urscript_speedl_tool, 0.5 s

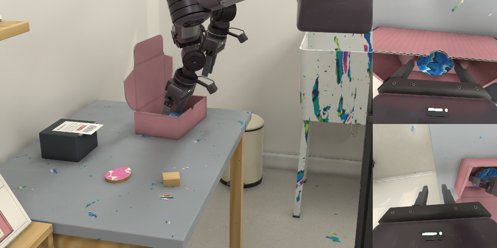R 62 450 1755, -24 97 8, -33 -1 -94, 35. L -56 547 1578, -34 93 15, -41 0 -91, 105. Base. Camera 576, -1 34 94, 100 2 0

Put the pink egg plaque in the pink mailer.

speedl(in_tool([0.000, 0.000, 0.000, 0.00, 0.00, 0.00]), a=5) # right
rq_move(173) # right
speedl(in_tool([-0.033, 0.044, -0.159, 0.00, 0.00, -0.01]), a=5) # left
rq_move(12) # left
set_base([0.000, 0.000, 0.000])
